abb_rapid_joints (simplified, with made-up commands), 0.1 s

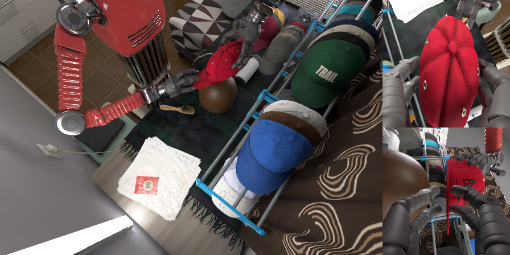R joints 49 56 -90 126 -91 -37 136, 446 -45 208, 62 75 23, -16 -16 97, 17, tips 18 -17 147, 18 16 147, -18 16 147, -18 -16 147. L joints 107 35 -94 89 -55 75 -153, 532 64 300, -15 -49 -86, -92 38 -6, 83, tips 18 52 149, 18 -47 150, -18 -50 150, -18 54 151. Torso joints 372. Camera 734 -422 902, -22 24 -94, 79 62 -3
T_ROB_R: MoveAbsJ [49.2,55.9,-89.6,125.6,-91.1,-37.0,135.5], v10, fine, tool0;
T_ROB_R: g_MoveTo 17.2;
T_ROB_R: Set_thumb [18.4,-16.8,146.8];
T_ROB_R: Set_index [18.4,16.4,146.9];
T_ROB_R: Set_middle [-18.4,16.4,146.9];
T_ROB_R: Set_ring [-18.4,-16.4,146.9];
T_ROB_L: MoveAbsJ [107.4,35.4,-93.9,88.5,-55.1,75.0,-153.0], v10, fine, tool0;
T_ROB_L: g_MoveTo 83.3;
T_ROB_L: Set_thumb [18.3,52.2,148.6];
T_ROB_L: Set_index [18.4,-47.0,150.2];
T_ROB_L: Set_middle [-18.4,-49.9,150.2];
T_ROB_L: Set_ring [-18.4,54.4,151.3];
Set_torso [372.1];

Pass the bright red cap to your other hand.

T_ROB_R: MoveAbsJ [49.2,55.6,-89.4,125.6,-90.5,-36.8,135.0], v30, fine, tool0;
T_ROB_R: g_MoveTo 7.2;
T_ROB_R: Set_thumb [18.4,-11.8,146.8];
T_ROB_R: Set_index [18.4,10.4,146.9];
T_ROB_R: Set_middle [-18.4,10.4,146.9];
T_ROB_R: Set_ring [-18.4,-10.4,146.9];
T_ROB_L: MoveAbsJ [107.4,35.4,-93.8,88.5,-55.0,75.1,-153.0], v10, fine, tool0;
T_ROB_L: g_MoveTo 68.5;
T_ROB_L: Set_thumb [19.0,33.8,148.2];
T_ROB_L: Set_index [17.4,-19.1,147.2];
T_ROB_L: Set_middle [-20.4,-33.5,150.2];
T_ROB_L: Set_ring [-19.4,36.5,152.2];
